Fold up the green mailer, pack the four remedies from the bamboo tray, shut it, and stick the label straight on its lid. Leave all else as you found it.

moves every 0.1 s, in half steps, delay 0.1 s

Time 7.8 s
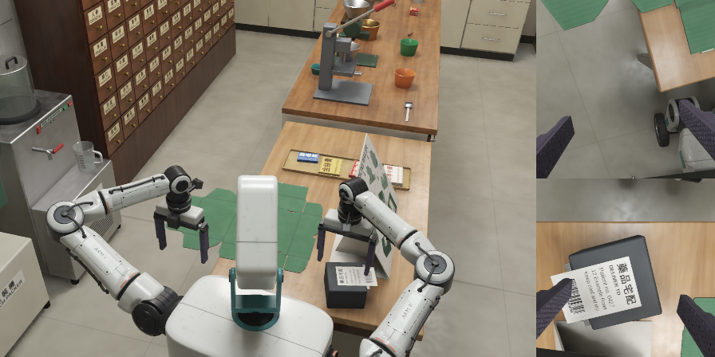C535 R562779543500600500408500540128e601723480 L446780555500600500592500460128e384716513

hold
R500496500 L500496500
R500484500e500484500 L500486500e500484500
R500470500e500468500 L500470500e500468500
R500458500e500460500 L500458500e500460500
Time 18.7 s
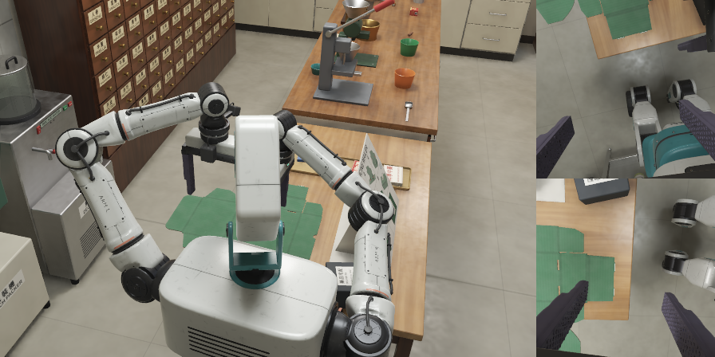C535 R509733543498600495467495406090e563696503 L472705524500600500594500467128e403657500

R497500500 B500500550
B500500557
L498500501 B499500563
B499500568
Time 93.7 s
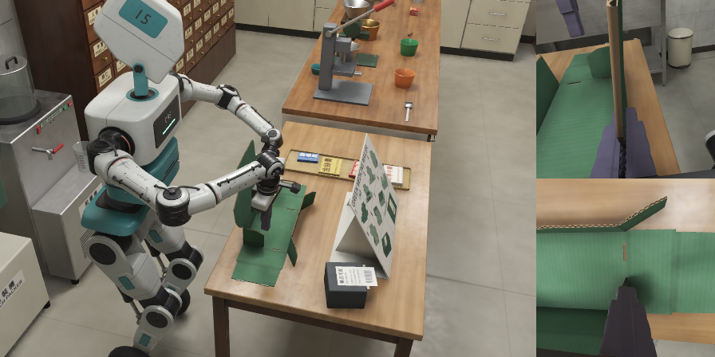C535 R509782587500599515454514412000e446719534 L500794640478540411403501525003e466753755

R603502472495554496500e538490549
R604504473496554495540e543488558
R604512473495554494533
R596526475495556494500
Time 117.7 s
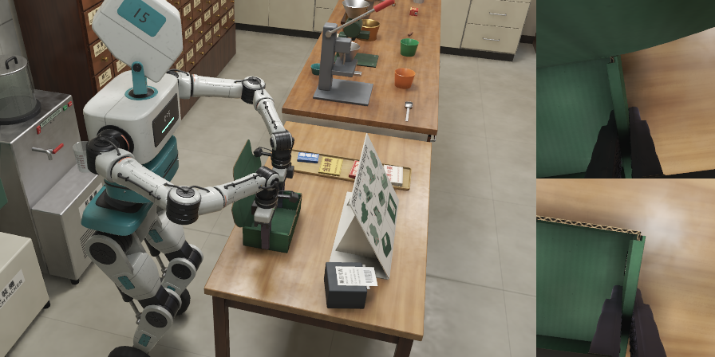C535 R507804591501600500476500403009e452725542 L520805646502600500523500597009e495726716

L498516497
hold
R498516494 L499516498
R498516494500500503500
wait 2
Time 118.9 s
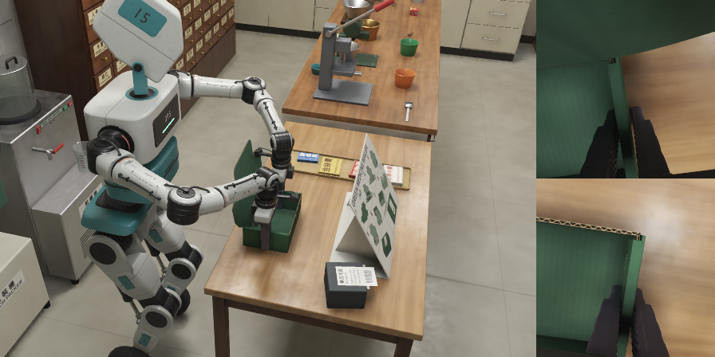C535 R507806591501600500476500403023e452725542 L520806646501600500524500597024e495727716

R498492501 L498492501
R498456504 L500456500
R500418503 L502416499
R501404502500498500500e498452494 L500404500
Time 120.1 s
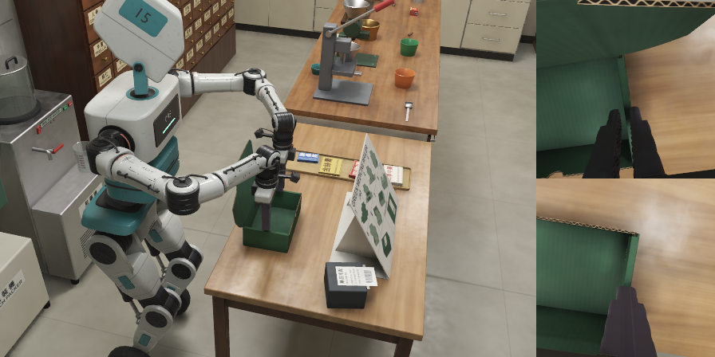C535 R507786592500600500477500403000e452716541 L520786646500600500524500597001e496718717

R500522500 L500524500
R500528500 L501530502
R499530498
R499506498 L501506502
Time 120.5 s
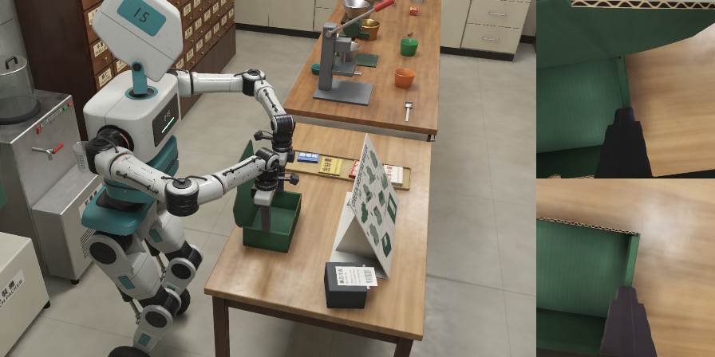C535 R507788592501600500477500403000e452717541 L520788645501600499523500597000e496719717

R499482498 L501482502e501482502
R500476500 L500478500
L497484500
hold
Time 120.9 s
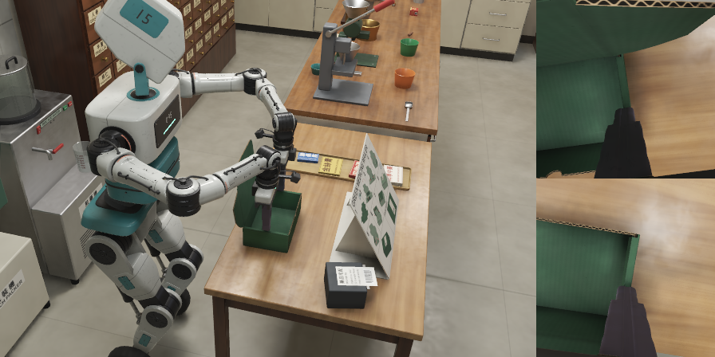C535 R507785592500600500477500403000e452716541 L520785646500600500524500597000e496716717

hold
R500500500
hold
R500486497 L497484512498482501518
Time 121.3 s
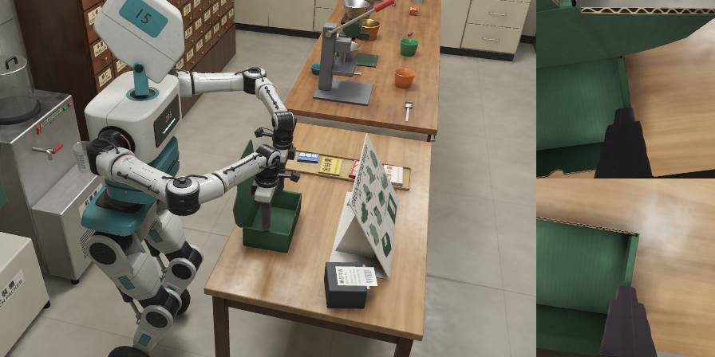C535 R507785592500600500477500403000e452716541 L520785646500600500523500597000e496716717

R500462493 L488452534498450504500
R495452479e487470485 L478446561496430505535
R487466458 L468472585496424505500
R486484443 L463494599498422507540
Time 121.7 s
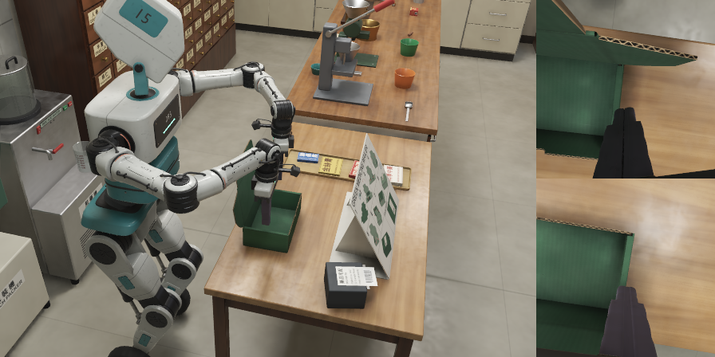C535 R506778589501600500477500403000e450712539 L517777653498600498491502600010e494713726

R485492439 L461502603498422507521
R484496437 L461504603496422508520
R482498439 L460504604496422508500
R484500437 L460502604499424508517e416500596
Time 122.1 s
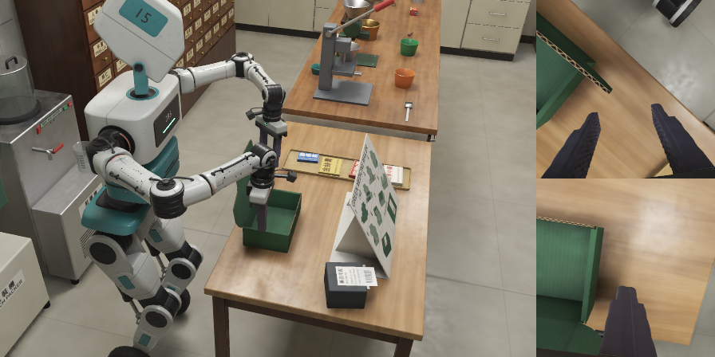C535 R503776576501600500477500403000e443711531 L509777675497600492436504577071e482715750

R484498437 L461502603499424508500e408496587
R484498437 L461502603498432507517
R484498437 L461502603498448507500
R487500452 L461502603499468506500
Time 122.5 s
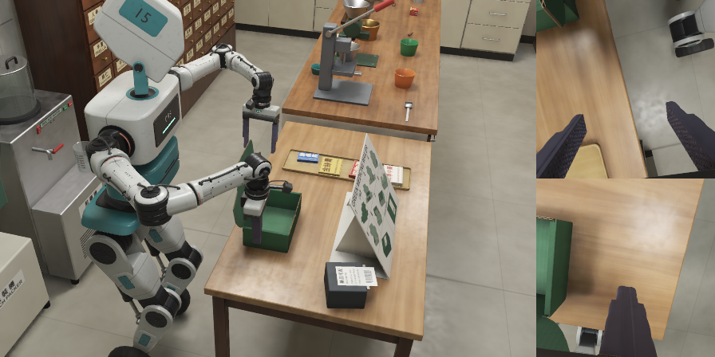C535 R499775561501600500477500403000e432712523 L499777701498599487403502525105e455715773

R493500478 L462502604501488502500
L462502604
L461502603501500502500
L461502603
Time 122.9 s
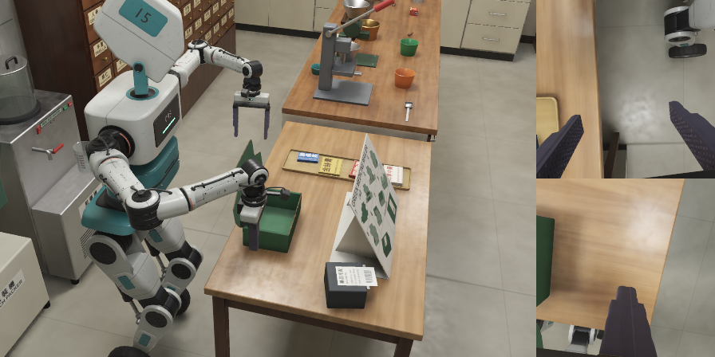C535 R498775556500600500477500403000e431712522 L492777722499599487401501516105e437716780

L463502602e410506509
Re501492502 L464502603e414512498
L462502604
L471502578
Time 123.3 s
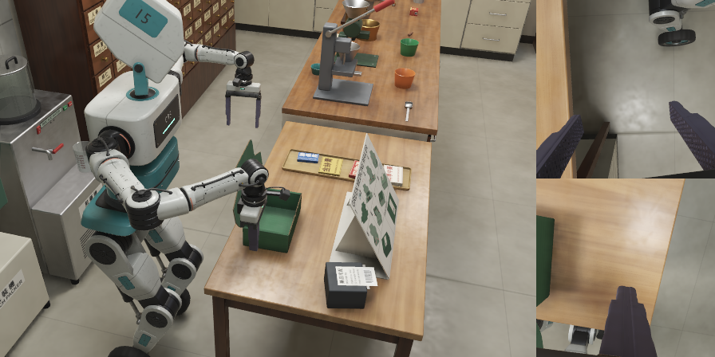C535 R498775556500600500477500403000e431712522 L483777744498599486401500516105e415717782

L486502535
L498500507
hold
R500500500
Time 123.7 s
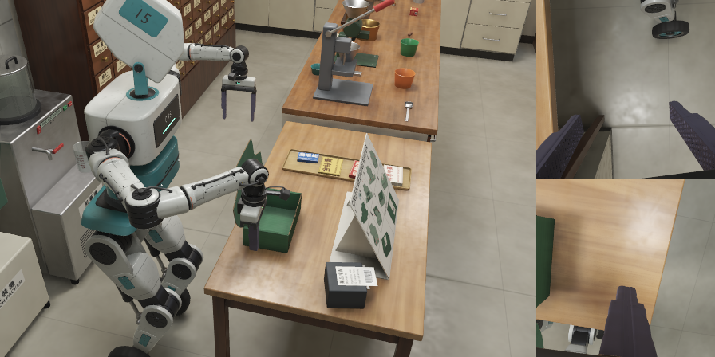C535 R498775556500600500477500403000e431711522 L479778755498599487401500516105e408717782

R501500502 L500500500 B504500501
B515500504
B530500509
B544501513
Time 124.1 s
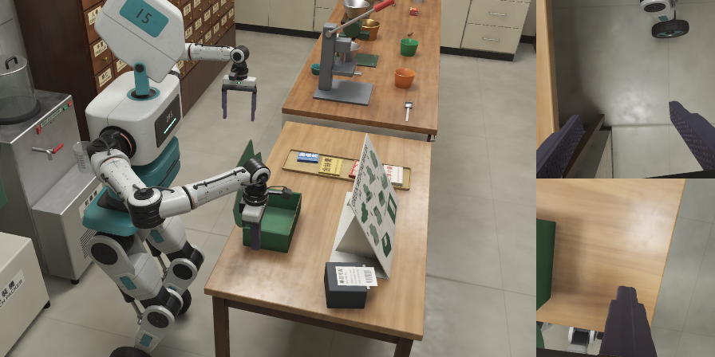C535 R502775556501600500478500402000e439711521 L482777755498599487401500515105e413717780

B552501516
B555501517
B552500516
B543500513
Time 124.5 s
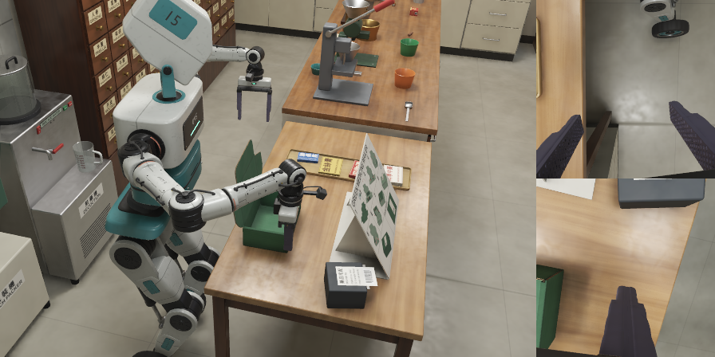C535 R530775557500600500483500402000e468711518 L500778754499599487400500510105e429717776

B531500509
B516501505
B503500498
B498500487
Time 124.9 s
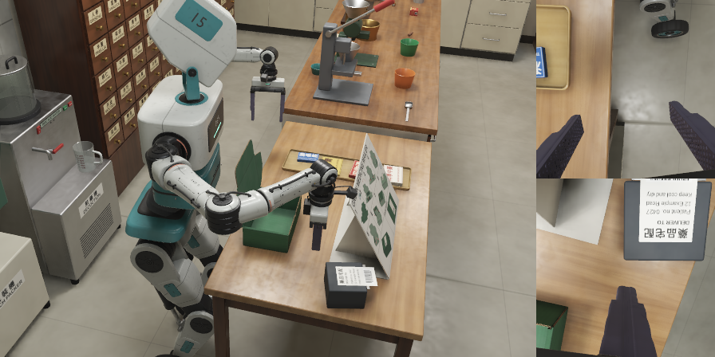C535 R544775557500600500485500401000e479711518 L509778754499599487400500507105e436717775

B498500475
R500502497 L503500498 B500500464
B501500453
R499500498 L502500499 B501500443
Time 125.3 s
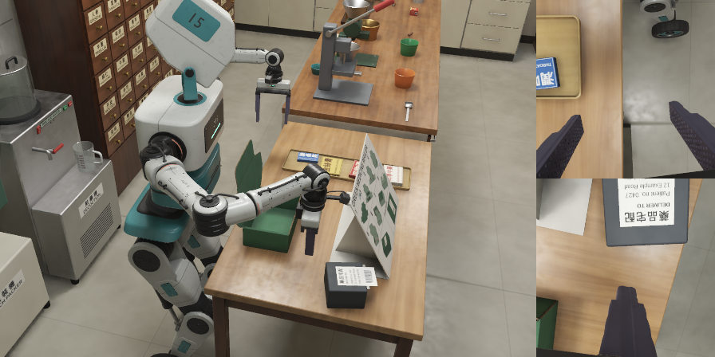C535 R535775548500600500476500403000e465711513 L518778746498599487401500516105e450717773

R499500498 B500500436
R499500498 B500500431
L499500498 B500500427
B500500425
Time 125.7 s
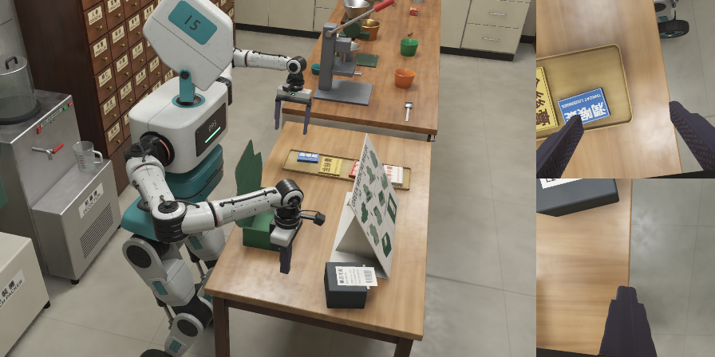C535 R516775530500600500460500409000e444711509 L535778729495599488406500533105e470717769

B500500426
B500500429
B500500433
B500500440
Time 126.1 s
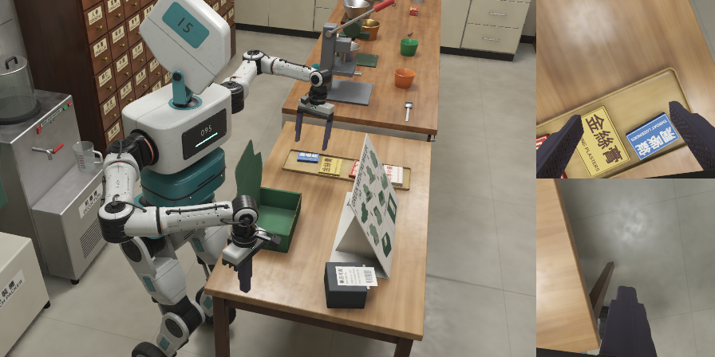C535 R485775512501600500438500422000e407711510 L554778700492599489417500556105e504717753

B500500448
L501500502 B500500458
B500500469
R503500500 B500500480
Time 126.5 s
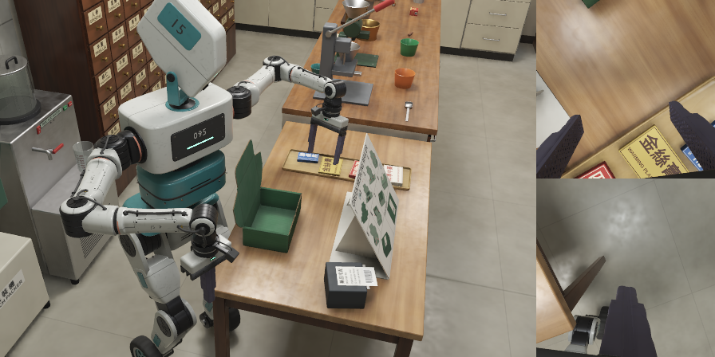C535 R465775505501600500427500432000e389711515 L561778680491599491427500568105e518717742

L500500503
R503500500
hold
hold
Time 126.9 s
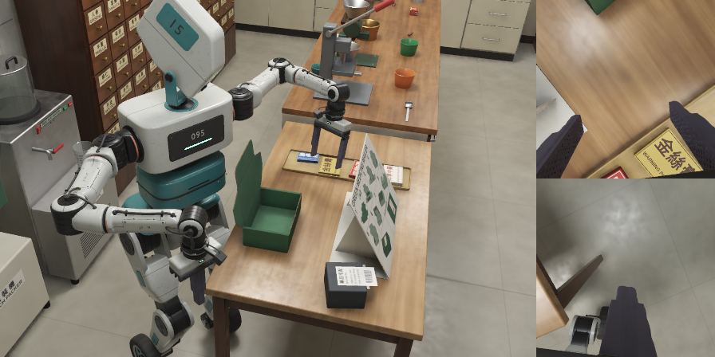C535 R463775504500600500425500434000e388711515 L562778678491599491428500570105e519717741

hold
L514518547498478501500
L528534593497456502500
L533540612497448502500e439504525
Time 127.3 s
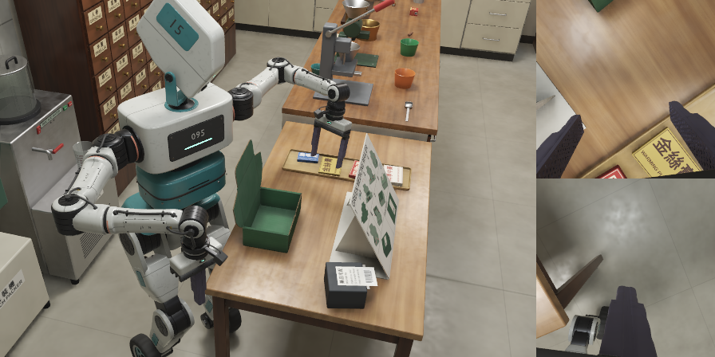C535 R463775504500600500425500434000e388711515 L564780685491599489421500561105e513717743

Re500502500 L533540610497448502500e449508518
L534540607497454500500e461508511
L530538599499464498500e478504507
L519524563500480500500e490504503
